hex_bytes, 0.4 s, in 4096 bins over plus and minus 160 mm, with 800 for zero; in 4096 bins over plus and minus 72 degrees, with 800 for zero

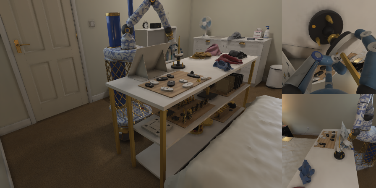R 331 360 1777, 26 92 -29, 61 -39 -69, 96, tips 0 26 97, 61 34 147, -62 35 147. Base. Camera 1249, -2 40 92, 100 5 0

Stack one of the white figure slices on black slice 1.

7FE7FD8058008008005BF80080080085D80A8237B27FE81F800800800
